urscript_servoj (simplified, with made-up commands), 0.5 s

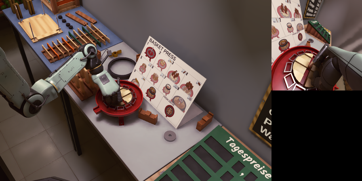R joints -42 8 91 -38 -103 105, 496 190 80, 12 4 -99, 37 -93 1, 7, tips 22 37 129, 24 72 131, 8 54 76, -13 52 68. Torso joints 827. Base. Camera 371 -740 1103, 17 68 -72, 97 -23 0
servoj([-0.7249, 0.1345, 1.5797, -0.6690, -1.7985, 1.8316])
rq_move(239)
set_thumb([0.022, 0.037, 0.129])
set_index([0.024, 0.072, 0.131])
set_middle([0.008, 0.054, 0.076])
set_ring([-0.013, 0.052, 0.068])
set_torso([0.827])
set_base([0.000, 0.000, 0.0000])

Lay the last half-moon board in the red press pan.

servoj([-0.7228, 0.1350, 1.5701, -0.6674, -1.7890, 1.8354])
rq_move(233)
set_thumb([0.022, 0.034, 0.129])
set_index([0.024, 0.074, 0.131])
set_middle([0.008, 0.053, 0.077])
set_base([0.000, 0.000, -0.0001])
